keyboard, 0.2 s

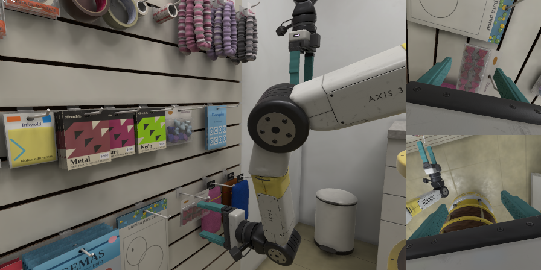R 304 -53 763, 0 100 0, 65 0 76, 110. L -4 373 735, -76 7 65, -6 -100 4, 88. Camera 1009, 0 14 99, 100 2 0

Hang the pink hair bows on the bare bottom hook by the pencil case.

L> d29 r7 s25 k5 l5
